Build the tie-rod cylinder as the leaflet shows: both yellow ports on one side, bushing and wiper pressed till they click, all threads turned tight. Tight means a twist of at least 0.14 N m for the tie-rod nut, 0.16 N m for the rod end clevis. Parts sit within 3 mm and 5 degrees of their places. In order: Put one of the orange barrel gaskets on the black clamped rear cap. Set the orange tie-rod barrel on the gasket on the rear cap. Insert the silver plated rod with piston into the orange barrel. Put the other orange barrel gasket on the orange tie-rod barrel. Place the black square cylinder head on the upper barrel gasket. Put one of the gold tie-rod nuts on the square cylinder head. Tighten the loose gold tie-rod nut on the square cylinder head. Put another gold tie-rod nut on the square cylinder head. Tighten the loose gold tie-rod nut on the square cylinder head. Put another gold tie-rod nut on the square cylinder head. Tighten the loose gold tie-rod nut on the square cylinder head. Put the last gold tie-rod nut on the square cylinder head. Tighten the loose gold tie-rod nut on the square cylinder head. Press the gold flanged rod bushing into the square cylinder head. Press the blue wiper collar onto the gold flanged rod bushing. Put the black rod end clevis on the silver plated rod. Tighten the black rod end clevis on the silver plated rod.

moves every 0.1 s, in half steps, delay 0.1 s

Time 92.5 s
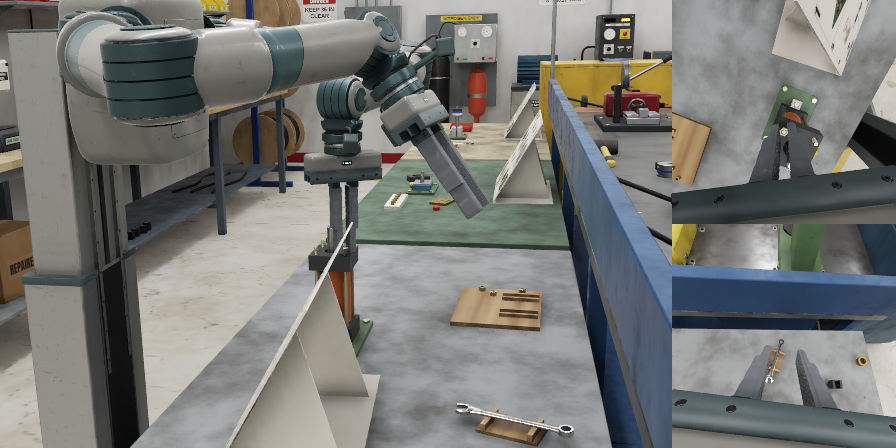C513 R550562519554582480464500407038e453512474 L505598601500600500402500480012e538521678

L497500500500630500500
L496500502499630502500
L496500502499630502500e503476500
L496500502499630502500
L496500502500630500500
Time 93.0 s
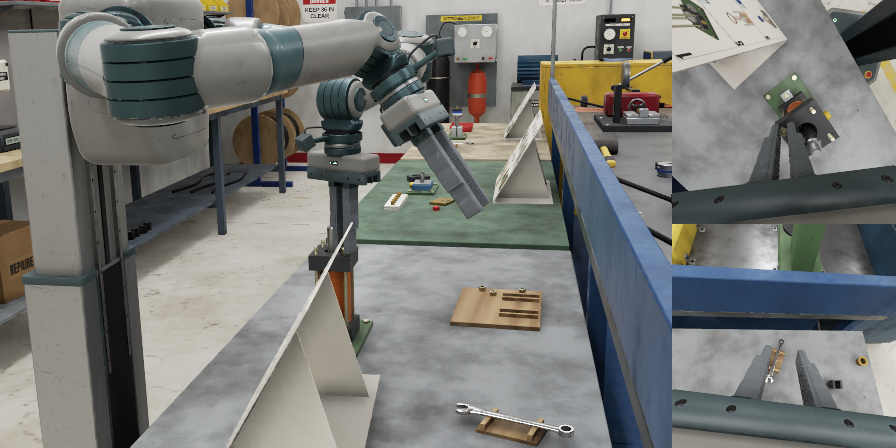C513 R550562519554582480464500407038e453512474 L505598601500600500431500572012e539516677

L496500502500628500500
L496500502500628500500
L496500502500630500500
L496500502500630500500
L496500502500630500500e500484494
